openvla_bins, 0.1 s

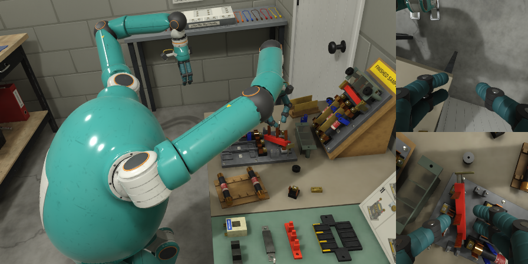R 274 -39 1105, 18 93 32, -86 31 -41, 28, tips 0 -23 145, 12 22 147, -12 22 147. L -53 -219 1335, 10 80 59, -30 -54 79, 34, tips 0 26 145, 12 -25 147, -12 -25 147. Base. Camera 772, -11 -80 -59

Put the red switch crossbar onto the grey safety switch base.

128 128 128 128 128 128 55 128 128 128 128 128 128 128 128 128 128 128 128 128 128 128 70 128 128 128 128 128 128 128 128 128 128 128 128
